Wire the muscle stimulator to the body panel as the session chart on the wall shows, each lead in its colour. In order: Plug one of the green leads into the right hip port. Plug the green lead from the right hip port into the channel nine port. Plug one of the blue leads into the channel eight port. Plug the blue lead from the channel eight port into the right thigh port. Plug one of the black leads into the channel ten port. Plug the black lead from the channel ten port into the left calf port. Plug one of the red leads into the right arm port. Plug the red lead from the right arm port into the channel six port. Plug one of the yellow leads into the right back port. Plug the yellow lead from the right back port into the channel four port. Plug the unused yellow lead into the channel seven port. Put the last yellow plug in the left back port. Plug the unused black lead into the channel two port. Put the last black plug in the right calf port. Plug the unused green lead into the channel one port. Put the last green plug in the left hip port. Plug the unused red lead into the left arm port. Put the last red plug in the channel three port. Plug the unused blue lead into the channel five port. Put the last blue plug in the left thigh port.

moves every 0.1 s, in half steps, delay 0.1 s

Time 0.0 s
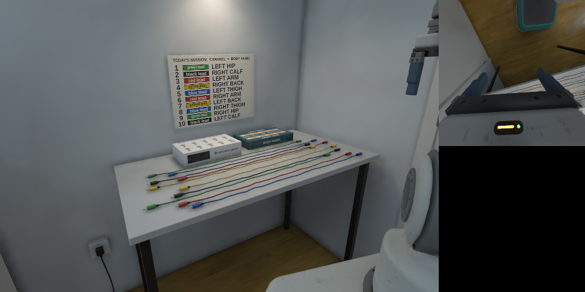C519 R624522392500600500402500478110e574442316

hold
R488500507500496500500
R466500518500492500500
R440500529500486500500
R422498535500478500500
R422498532500478500500
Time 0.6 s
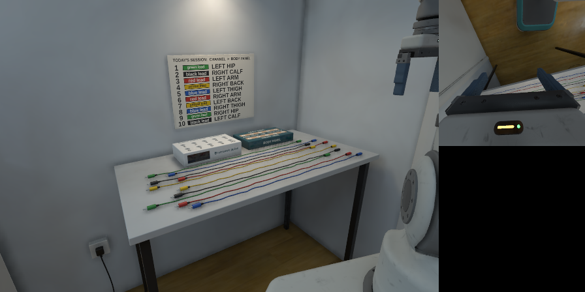C519 R614522396501600500405501469110e572441316

R437500526500484500500
R462500516501492502500
R485500506501496502500
hold
hold
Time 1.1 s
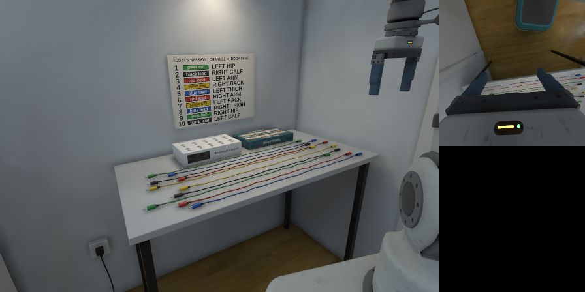C519 R605522400501600500408501461110e570441316

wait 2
B500500495
B500500488
B500500477
B500500465
R502500499 B500500452
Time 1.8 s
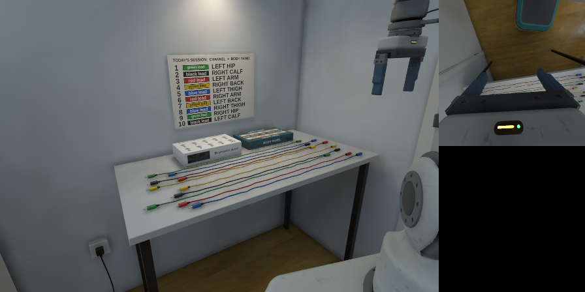C519 R609522398500600500406500465110e571441316

B500500440
R502500499 B500499428
B500499418
R502500499 B501498408
B501498400
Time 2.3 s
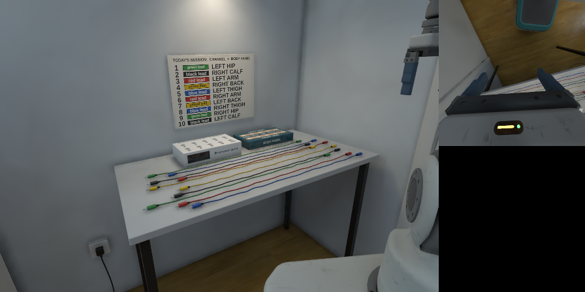C519 R626522390500600500402500480110e576441315

B500498392
R500500500500502500500 B500497386
B500496382
R502500499 B501494378
B499496374
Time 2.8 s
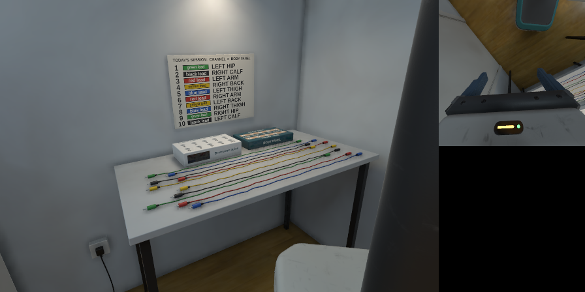C519 R653522371500600500400500508110e583441312

B499494372
R499498498 B501490379
B500492380
B498493379
B501488388
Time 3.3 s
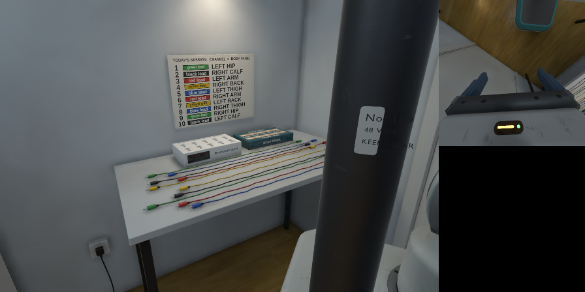C519 R672521338501600500409501541110e589441305

B501488396
B498491402
R484490499 B501488407
B501485422
B497489433
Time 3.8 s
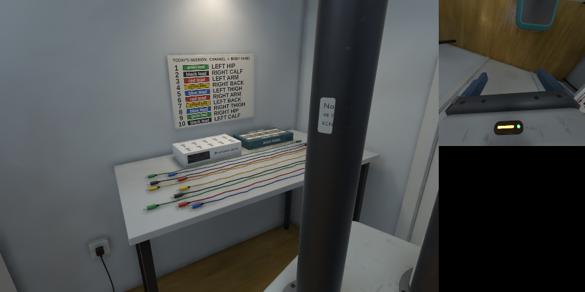C519 R687523307500600500423500564110e595441299

R485492503 B497488437
B497485446
R512508499 B496486453
R494498505500498500500 B496486458
B497485468
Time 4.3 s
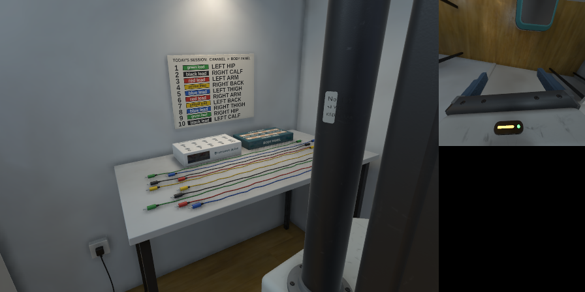C519 R685522292501600500433500574110e596441296

hold
B499485488
R495496504 B503484500
R501500502 B508484513
B514485530
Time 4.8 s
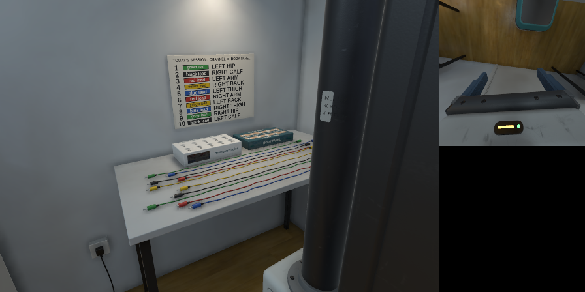C519 R688522288500600500435500576110e597441296

B519486547
R501500502 B523487567
B528488584
R501500504 B532490598
B536492609
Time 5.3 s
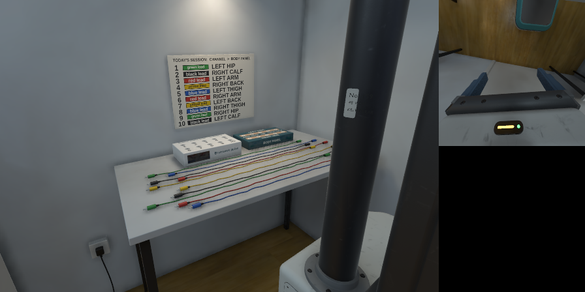C519 R698522306500600500428500570110e607441305

R500500503 B539494620
R500500503500498500500 B543496629
B545498637
B547501645
B549504651
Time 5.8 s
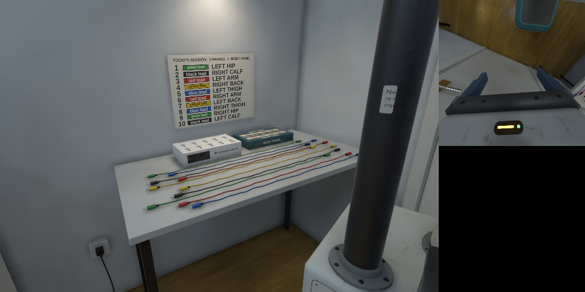C519 R707522349500600500413500549110e620441326

B553509650
B552507643
R502500493 B550508642
B553515628
B552515616
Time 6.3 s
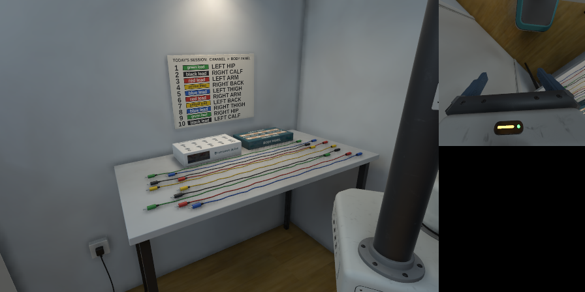C519 R694522421501600499400501509110e625441358

B547511607
R512496479 B550518587
B548519573
B542514566
B540517560
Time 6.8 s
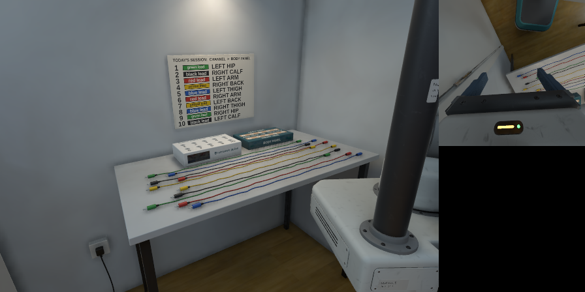C519 R671522464500600500403500477110e622441387

R497500502 B536520552
R492502506499502498500 B530518552
R512498489 B526520546
B522523534
B516522529
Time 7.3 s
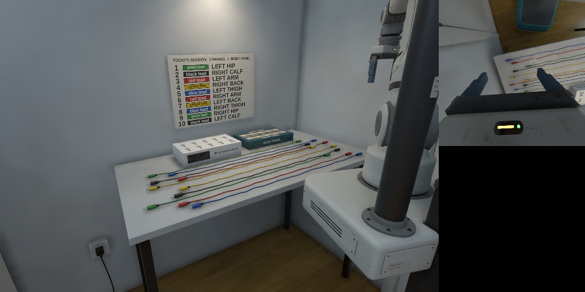C519 R650522489501600500407500463110e616441405

B511522521
B507524508
R497500502
R503500498
hold
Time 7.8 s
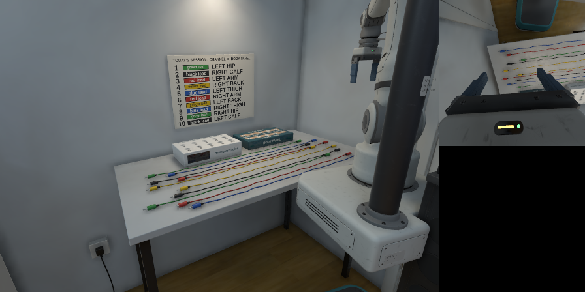C519 R645522495500600500409500458110e613441410

hold
hold
R503500500
hold
hold
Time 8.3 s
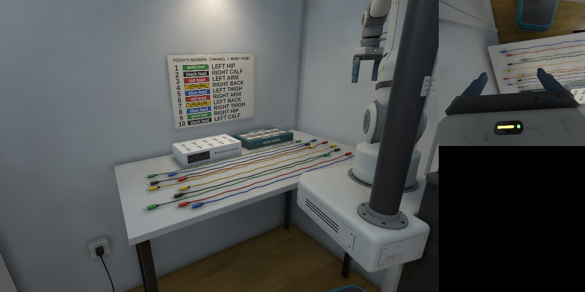C519 R645522495500600500409500458110e613441410

hold
B500500500
R500504500
R500514503e500514500
R499526498e500528500
R498534497e499540498
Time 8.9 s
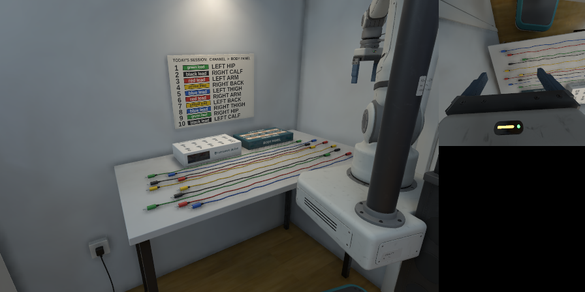C519 R646524495500600500409500459110e614444411

R495546504e500544500
R497556502e501546502
R499554498e501546502
R500550500e501544502
R500544500e500544500
